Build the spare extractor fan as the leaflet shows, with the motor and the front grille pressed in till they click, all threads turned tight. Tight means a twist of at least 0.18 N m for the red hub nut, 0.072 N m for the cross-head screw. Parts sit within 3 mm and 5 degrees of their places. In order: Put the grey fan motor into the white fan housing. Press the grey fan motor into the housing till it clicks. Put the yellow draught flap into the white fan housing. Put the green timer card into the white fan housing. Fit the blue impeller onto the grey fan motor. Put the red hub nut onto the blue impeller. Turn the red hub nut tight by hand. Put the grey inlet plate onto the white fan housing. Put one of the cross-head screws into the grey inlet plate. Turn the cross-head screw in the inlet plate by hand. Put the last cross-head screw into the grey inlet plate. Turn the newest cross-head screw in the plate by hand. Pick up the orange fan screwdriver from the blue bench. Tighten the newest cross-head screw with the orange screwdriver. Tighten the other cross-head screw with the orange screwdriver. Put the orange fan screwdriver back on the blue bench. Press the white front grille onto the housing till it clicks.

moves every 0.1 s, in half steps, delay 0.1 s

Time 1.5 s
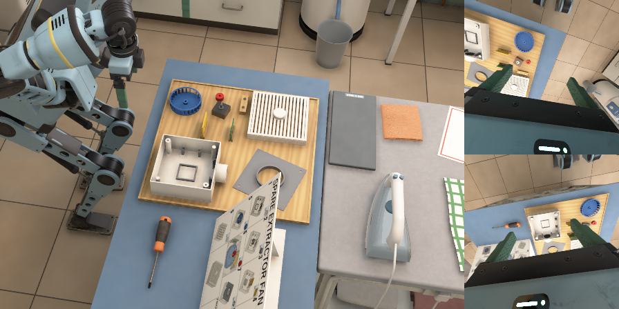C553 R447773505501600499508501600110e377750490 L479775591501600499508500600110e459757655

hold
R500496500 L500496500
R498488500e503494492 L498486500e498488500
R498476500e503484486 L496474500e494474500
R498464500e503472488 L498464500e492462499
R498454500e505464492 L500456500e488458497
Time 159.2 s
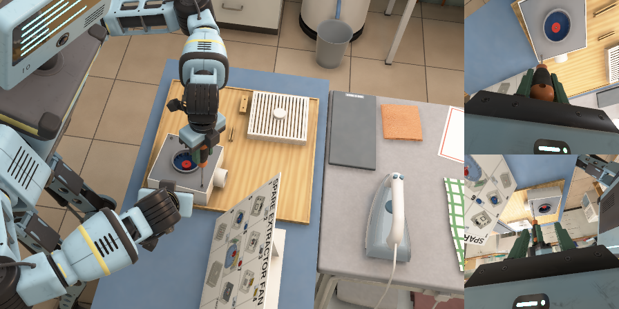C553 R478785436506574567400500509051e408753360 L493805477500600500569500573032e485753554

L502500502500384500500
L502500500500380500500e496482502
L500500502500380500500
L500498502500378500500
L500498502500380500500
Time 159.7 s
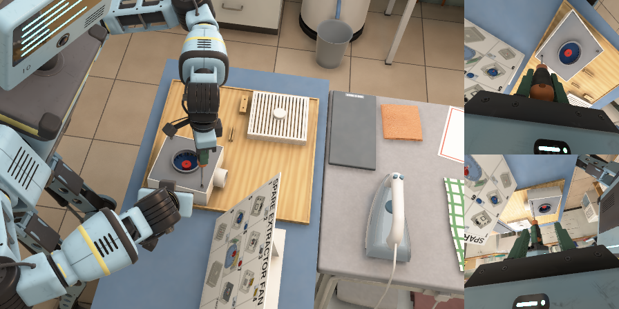C553 R478785436506574567400500509051e408753360 L493804478500600500469500595032e484749554

L500500500500380500500e494478500
L500500500500382500500
L500498500500380500500
L498504502502380500500e490474495
L498498500502380500500
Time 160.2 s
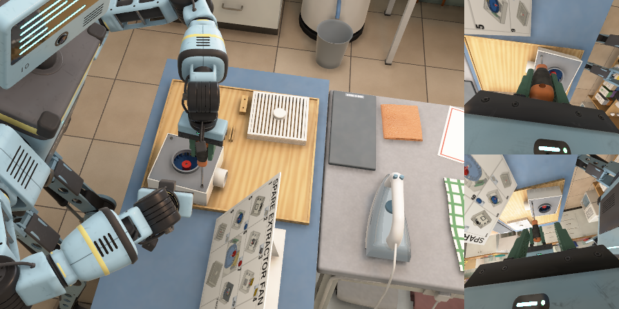C553 R478785436506574567400500509051e408752360 L493805478500600499401500513032e483745554

L498498500500380500500
L500500500500378500500
L500500500502378500500
L500498498502380500500e483466491
L498500500500380498500
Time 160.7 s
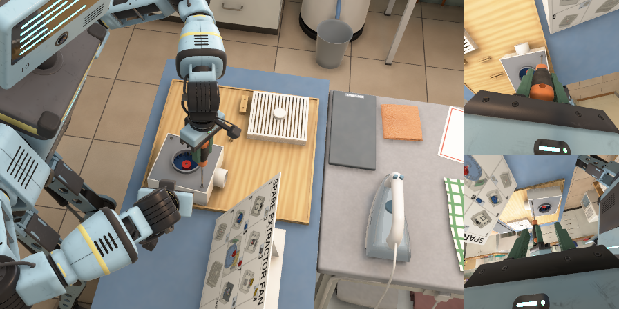C553 R478785436506574567400500509051e408752360 L493804478500600500445499416032e480738553

L498500500500380498500
L500498500500380500500
L502500500502380502500
L500506498502378500500
L500512498500396500500e481474482
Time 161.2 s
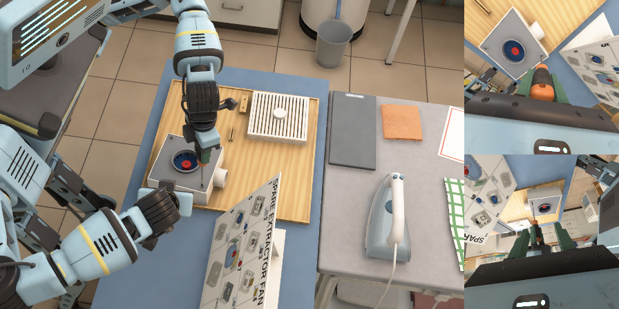C553 R478785436506574567400500509051e408753360 L493805478500600500551500414032e476730550

L500510500500480500500
L500508500500570500500
L500508502500612500500
L500508502498622502500
L500508502498622502500
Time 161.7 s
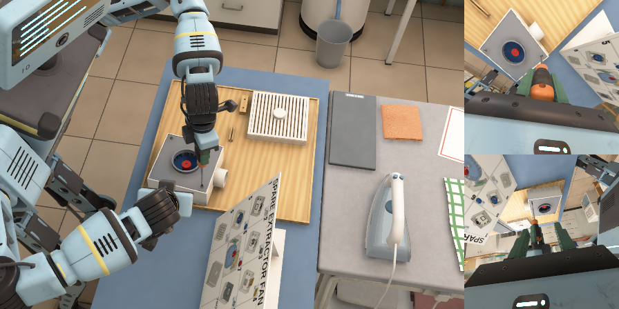C553 R478785436506574567400500509051e408753360 L493805477500600500528500404032e476730549

L500508500498624500500e517530513
L502508500500624500500
L502508500500622502500
L502508500498624502500
L502508500498624502500
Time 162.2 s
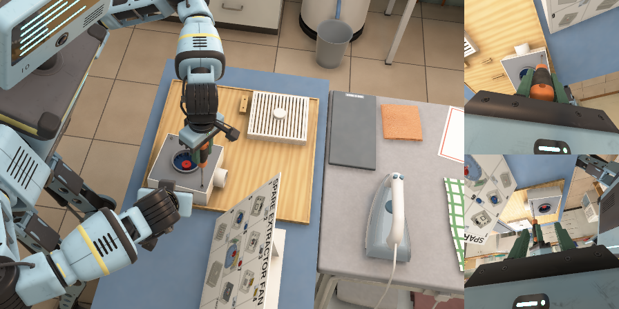C553 R478785436506574567400500509051e408753360 L493805478500600501426501433032e480738552

L502508500498622502500e511528507
L502508500498624502500e509524507
L500508498498622502500e509526507
L500508498498624500500e512530505
L500508498498624502500e509530507
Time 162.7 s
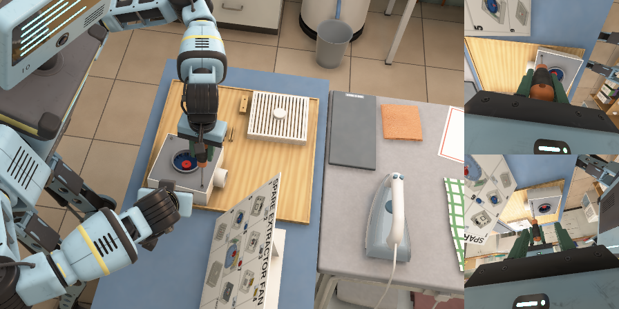C553 R478785436506574567400500509051e408753360 L493805478501600500407500537032e483744553

L502508498498622502500e507524507
L500508498498622502500
L500508498498624502500
L500508498498624502500
L500508498498624502500e506522502
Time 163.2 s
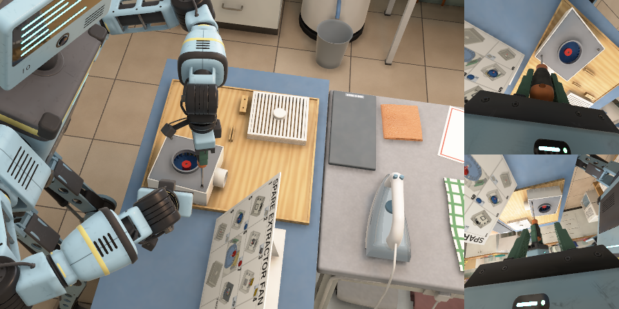C553 R478785436506574567400500509051e408753360 L493805478501600500494500600032e484750554

L500508500498622502500e504516502
L500508500498614502500
L500508500498572502500
L500508498500530502500
hold
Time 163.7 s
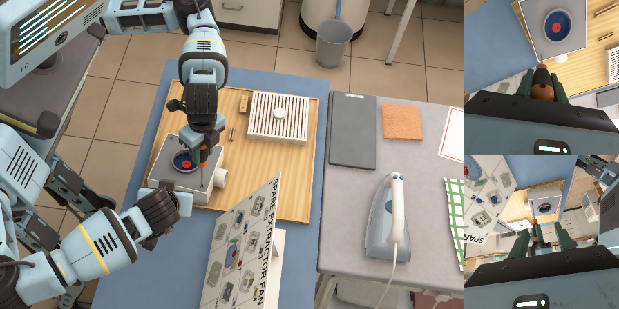C553 R478785436506574567400500509051e408752360 L493805477501600500572500569032e485753554

hold
L500502500
L500496500498496502500
L500494500498454500500
L500494500498408500500
L500498502500384500500e496482500
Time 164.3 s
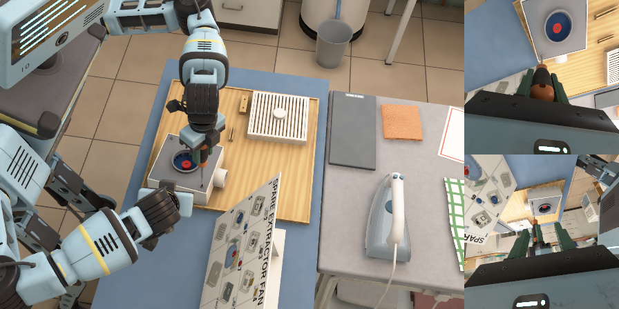C553 R478785436506574567400500509051e408752360 L493805477500600500562500578032e485753554

L500500502500380500500
L500500500500380500500
L500500502500380502500e496482500
L500500502500378500500
L500500500500380500500
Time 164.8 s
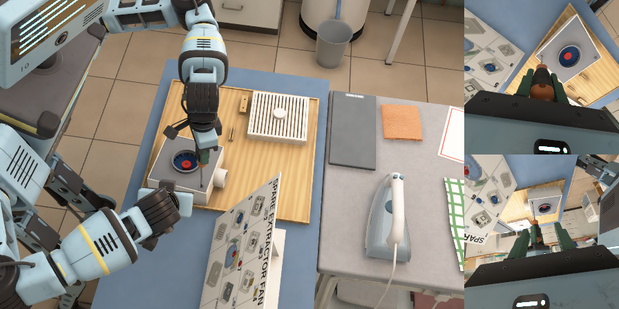C553 R478785436506574567400500509051e408752360 L493805478500600499459500591032e484748554

L500498500500380500500
L500500500502378500500e490474495
L500500502502380500500
L500498500500380500500
L498498500500380500500
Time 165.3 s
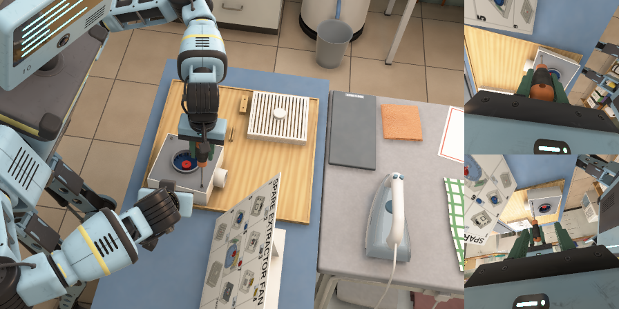C553 R478785436505574567400499509051e408753360 L493805478500600500400500502032e482743554

L498500500500380500500e489472493
L500500500502380500500
L500500500502380500500
L498502500500380500500e485470491
L500498500500378498500
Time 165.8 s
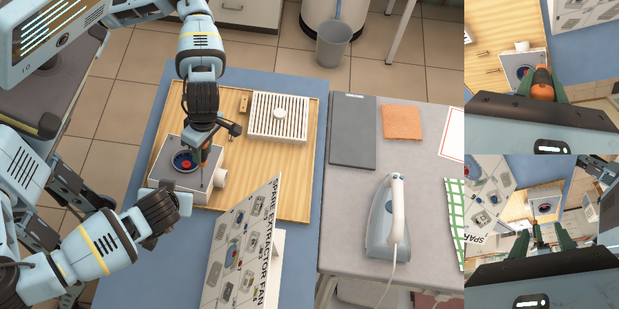C553 R478785436506574567400500509051e408753360 L493805478500600500454500411032e479736552

L500498500502378500500
L500500498502380500500
L500506498500380500500
L500512500500396500500
L500510500500478500500e497496492
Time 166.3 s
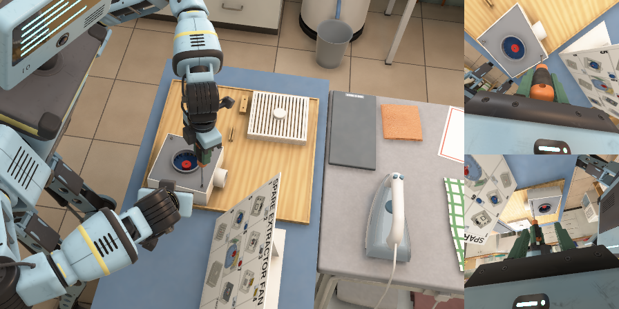C553 R478785436506574567400500509051e408753360 L493805477500600500561500420032e475728549

L500508500500570500500e512516505
L500508500500614500500
L500508502498622502500
L500508502498622502500
L500508500498622500500
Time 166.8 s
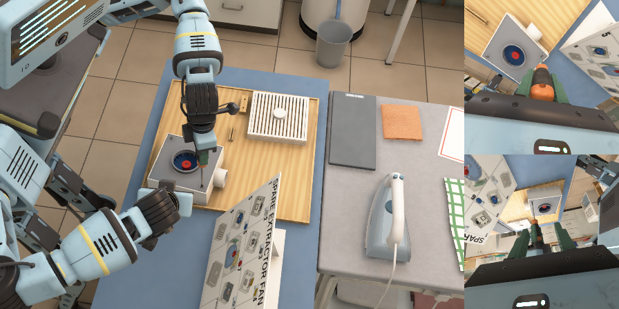C553 R478785436506574567400500509051e408753360 L493805477500600500517500401032e477731550

L500508500500624500500e515530511
L502508500500624502500e513528511
L502508500498622502500
L502508500498618502500
L502508500498590502500
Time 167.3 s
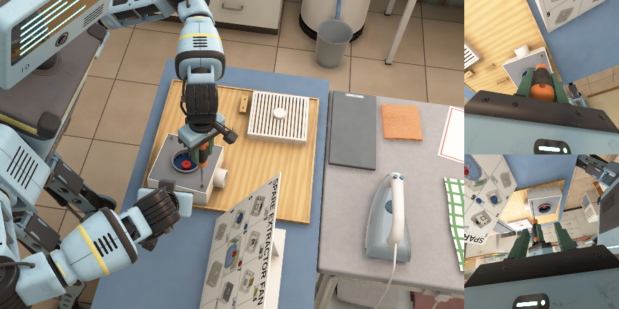C553 R478785436506574567400500509051e408753360 L493805478500600500419500442032e481739553

L502508500498562502500
L500508500498546500500
L500508498498542500500
L500508498500542500500
L502508498500548502500
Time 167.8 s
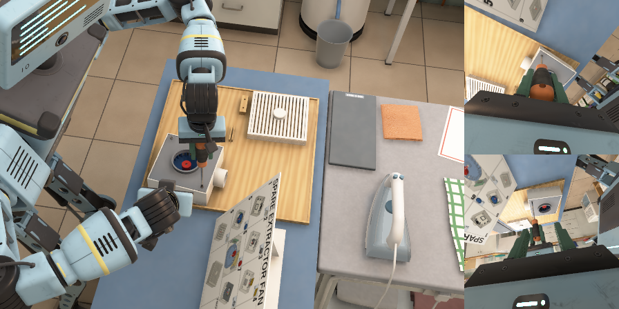C553 R478785436506574567400500509051e408753360 L493805478501600500400501497032e482743554

L502508500498576502500e506516502
L500508500498602502500e507520507
L500508500498592500500e506516504
L500508498498570502500
L500508498498556502500
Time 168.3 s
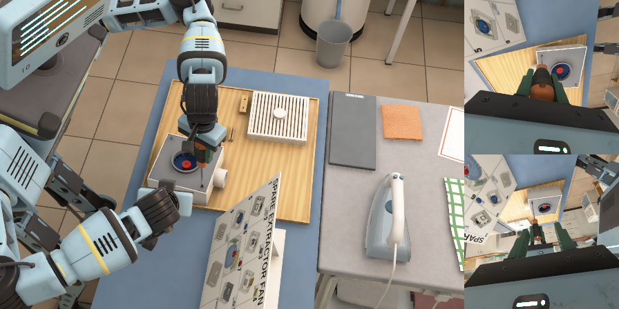C553 R478784436506574567400500509051e408753360 L493805478501600500420500561032e483746554

L500508498498554502500
L500508498498556502500
L500508498498556502500
L500508498498556502500
L500508500498552502500
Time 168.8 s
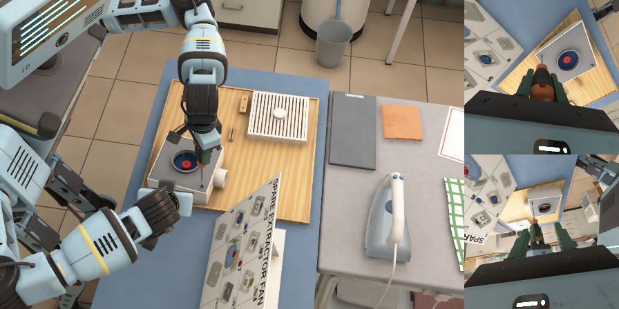C553 R478785436506574567400500509051e408753360 L493805478501600500459500591032e484748554

L500508500498540502500
L500508500498528502500
L500500500500490500500
hold
hold
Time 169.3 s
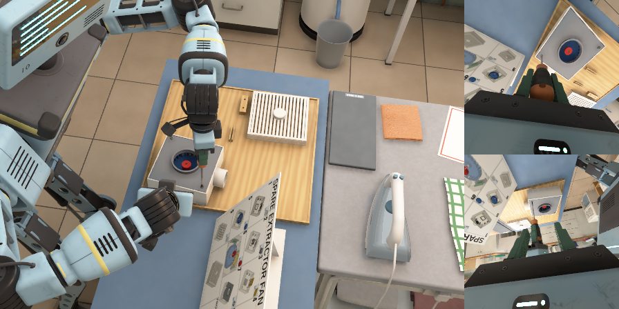C553 R478785436506574567400500509051e408753360 L493805478500600500482500598032e485750554

hold
hold
L502502500500532500500
L504504500500560500500
L502506500500546500500
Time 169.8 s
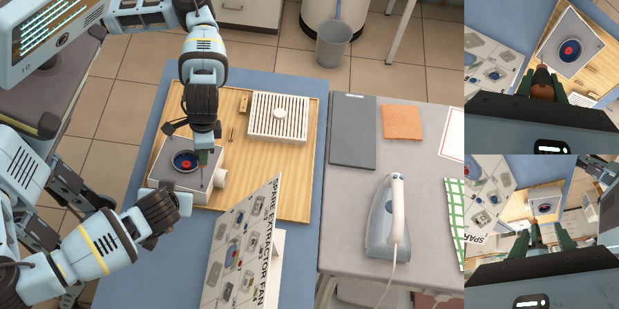C553 R478785436506574567400500509051e408753360 L493805478500600500493500600032e485750554

L502506500
hold
hold
L502502500500492498500
L502496500500486498500
